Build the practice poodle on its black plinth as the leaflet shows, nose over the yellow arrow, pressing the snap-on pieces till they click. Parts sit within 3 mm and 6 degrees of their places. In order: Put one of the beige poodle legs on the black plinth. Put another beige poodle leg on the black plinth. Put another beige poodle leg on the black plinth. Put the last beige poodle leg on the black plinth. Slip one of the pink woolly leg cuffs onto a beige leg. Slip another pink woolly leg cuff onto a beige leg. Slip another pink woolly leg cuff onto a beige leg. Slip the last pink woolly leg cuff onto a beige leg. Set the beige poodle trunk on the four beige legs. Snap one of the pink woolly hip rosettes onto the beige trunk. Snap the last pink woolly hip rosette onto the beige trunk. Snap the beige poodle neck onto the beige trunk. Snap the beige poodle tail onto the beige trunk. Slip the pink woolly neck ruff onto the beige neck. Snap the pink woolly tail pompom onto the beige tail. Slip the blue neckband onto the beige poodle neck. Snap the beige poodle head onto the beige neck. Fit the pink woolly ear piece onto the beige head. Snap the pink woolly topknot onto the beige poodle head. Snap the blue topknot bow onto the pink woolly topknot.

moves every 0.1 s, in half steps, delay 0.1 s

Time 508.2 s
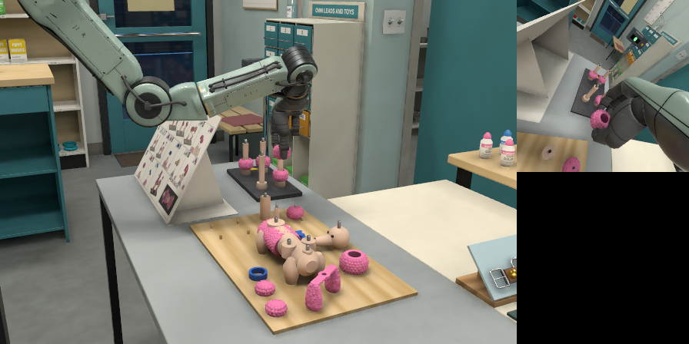C518 R520596582501600500488500599036t519528648i531584650m508584649r486551567e446557538

R458492605500458500500
R460504600500462500500
R467516583503470501500
R479526551503480501500
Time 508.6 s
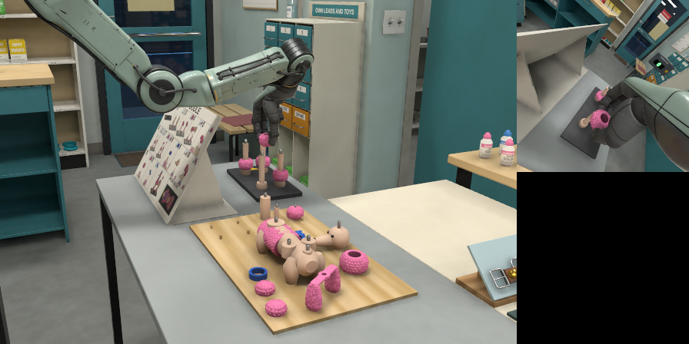C518 R511595604500600499457501590036t519528648i531584650m508584649r486551567e449551551

R491526524502488499500
R498516505
hold
R500500500501500502500
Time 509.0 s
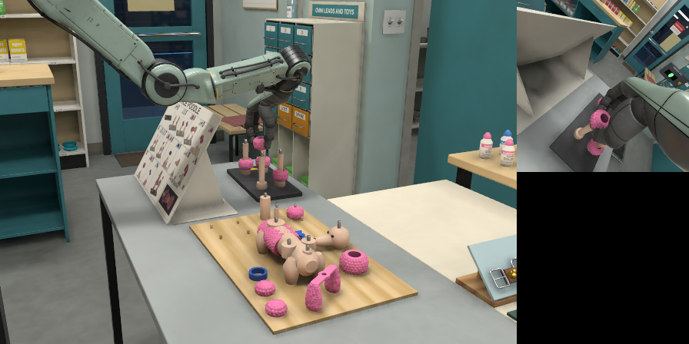C518 R508600612500600500447500585036t519528648i531584650m508584649r486551567e450549556

hold
hold
R503504497
R505508496499500498500
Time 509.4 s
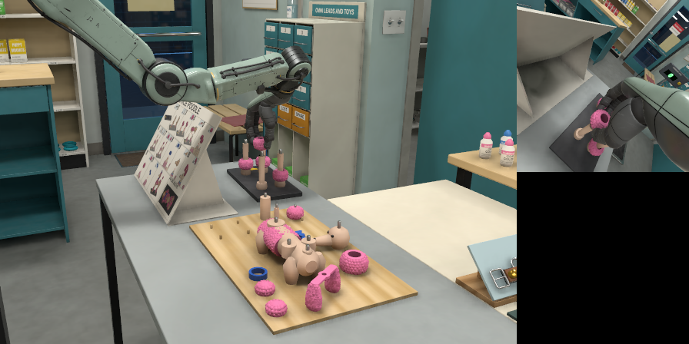C518 R508600612500600501447499585036t519528648i531584650m508584649r486551567e450549556

R503512497
R500516500
R500518500
R500520500
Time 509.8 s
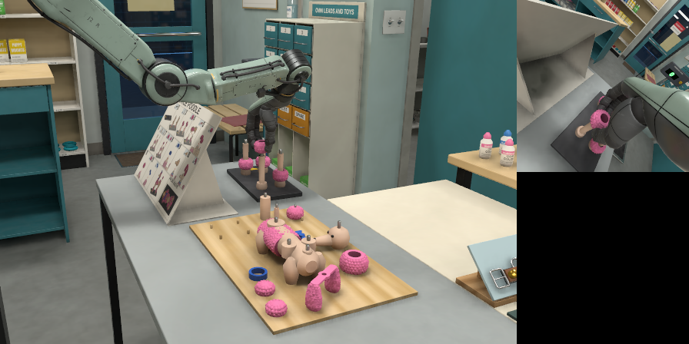C518 R509602611500600500447500585036t519528648i531584650m508584649r486551567e450549555

R500524500t503517496i499490497r500501500
R499530498
R500546500
R500556500
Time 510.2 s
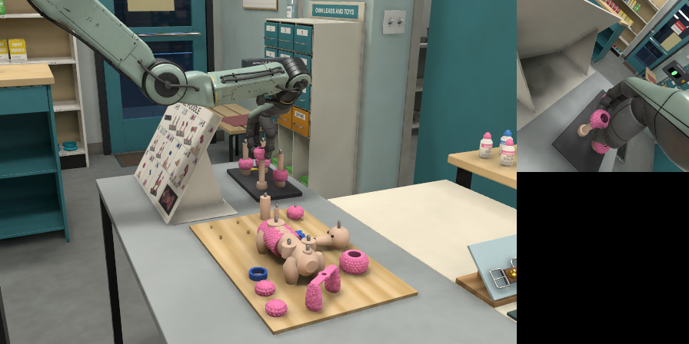C518 R509608611500600500447500585036t520528648i531584650m508584649r486552567e450549555

R500558500
R500552500
R499538498
R499524498
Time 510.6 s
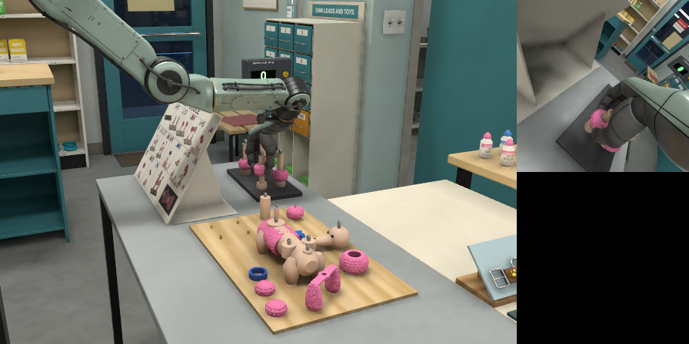C518 R509620611500600500447500585036t520528648i531583650m508584649r486552567e451548556

R500516500
R500512500
hold
hold
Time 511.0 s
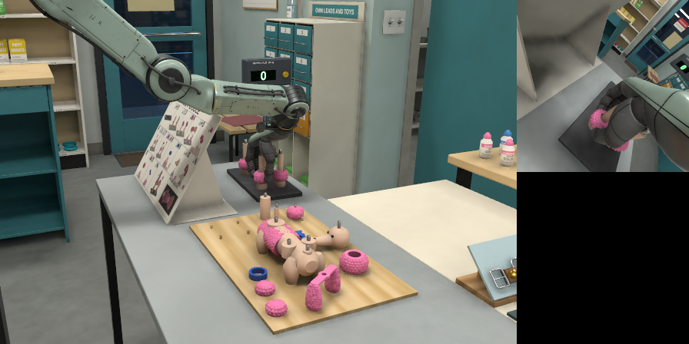C518 R509625611500600500447500585036t520528648i531584650m508584649r486552567e452547556

R500500500
hold
Rt501512497i499492498m499494498
R500498500t500504499i500497499m500498499
Rt500499500i500501500m500501500
hold
Ri500501500m500501500
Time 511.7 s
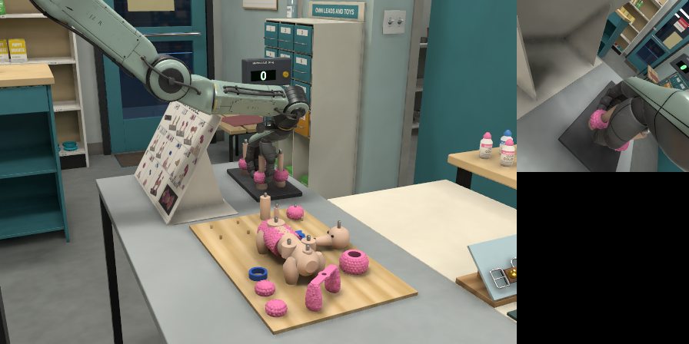C518 R509625611500600500447500585040t520526649i532585650m508585649r486552567e452547556

Rt500499500i500501500m500501500
Rt500497500i500503500m500503500
Rt500498500m500503500r500499503
R500486500t500497500i499504500m500504500r500498504
R500468500t500494500i499506500m500506500r500497507
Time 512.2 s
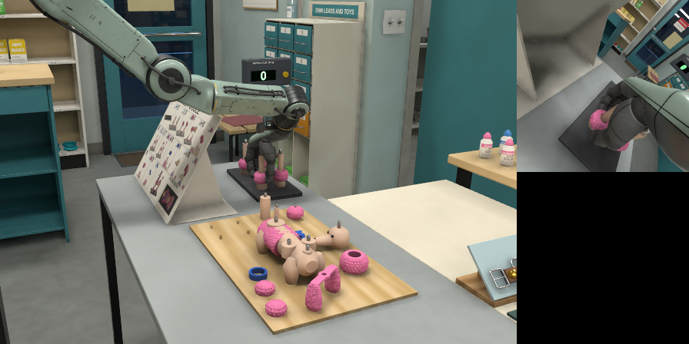C518 R509624611500600500447500585045t520524649i532588650m508588649r487551569e452547556

R500442500t500492500i499508500m500508500r500498508
R500416500t500493500
R500410496500504500500r500500505
R501416488498506501500
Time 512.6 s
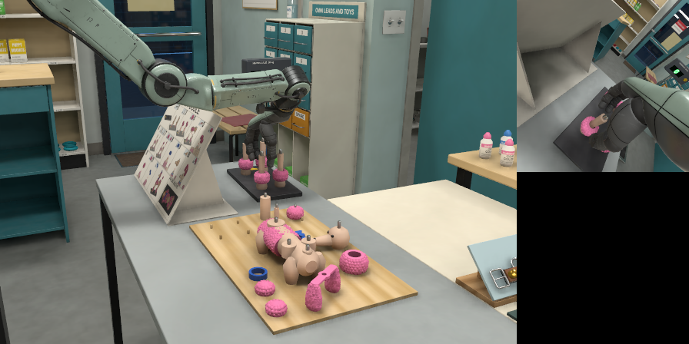C518 R509609611501600501447500585060t520517649i531596650m508596650r487549577e450549555

R504436461499516503500
R511458423499528503500
R514480395501536502500
R514494386501542502500
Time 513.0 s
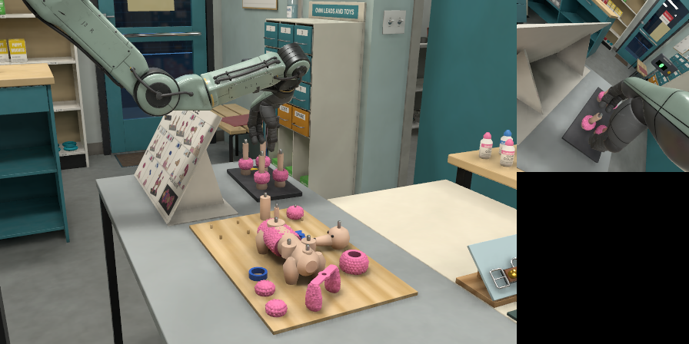C518 R510597599501600500461500592061t520516649i531596650m508597650r487549579e447554549

R513502389499546503500
R514504395498546501500
R514506399498544501500
R513506402498544501500
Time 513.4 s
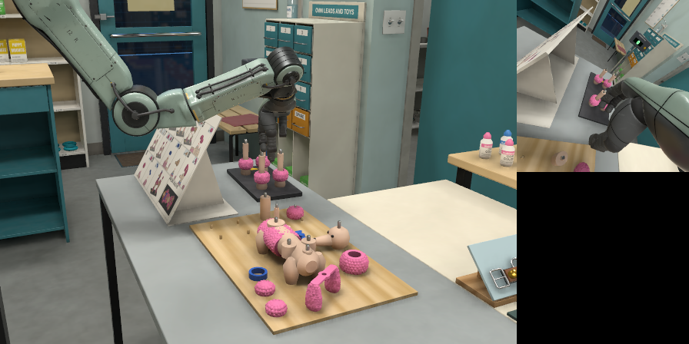C518 R513597575500600500495500600061t520516649i531596650m508597650r487549579e439562536

R512506406498544501500
R512506409498544501500
R512504409499544498500
R512504409499546498500
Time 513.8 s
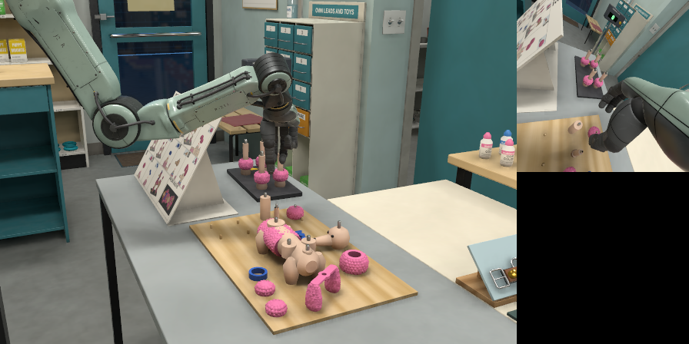C518 R516598555500600500529500596061t520516649i531596650m508597650r487549579e431566527

R512506409498546501500
R512506409498544501500
R512504406498544501500
R513504402497544499500
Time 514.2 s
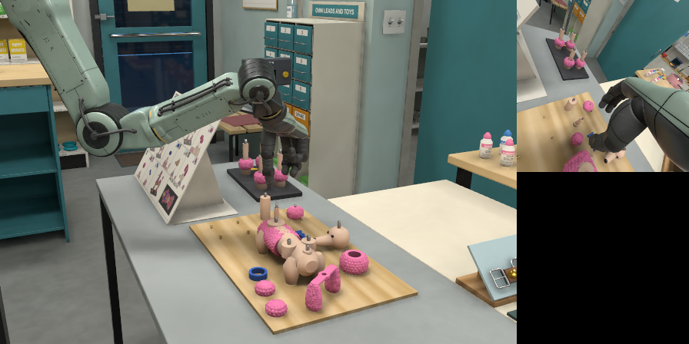C518 R518599534500600501560500580061t520516649i531596650m508597650r487549579e425569522

R513506398497544499500
R514510390498544501500
R515520392500542500500
R513532402497536499500
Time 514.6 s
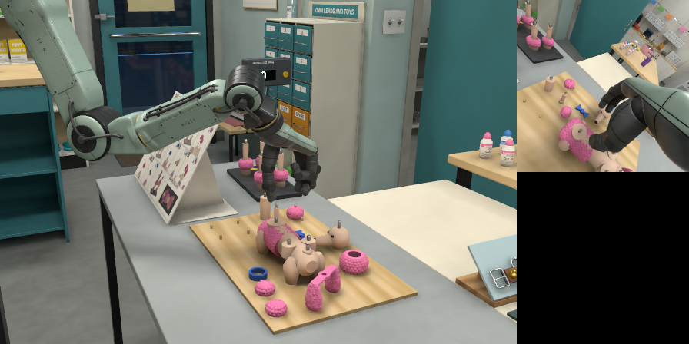C518 R521601511499600501584500555061t520516649i531596650m508597650r487549579e422570516

R509538428497528499500
R506538460497518499500
R502528486497508499500
R501512497
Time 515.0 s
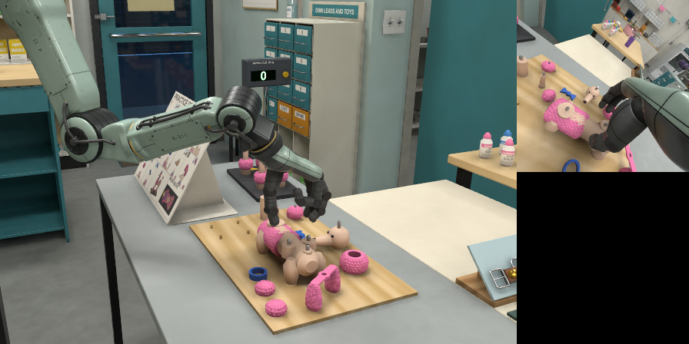C518 R523609497499600501592500538061t520516649i531596650m508597650r487549579e420570513

hold
hold
R500502500
R498518501
R496536502
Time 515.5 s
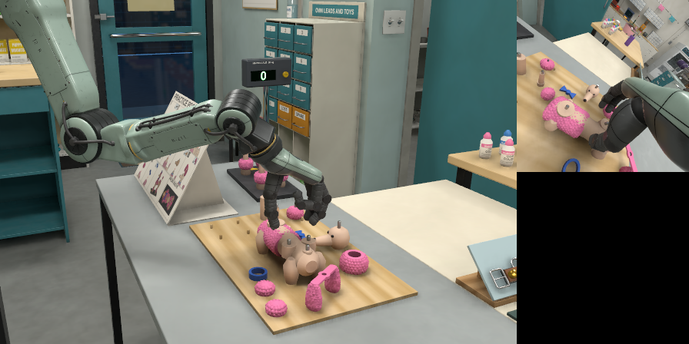C518 R523610497500600500592500538061t520516649i531596650m508597650r487549579e420570513

R498546501
R500548500
R500544500
R498536501
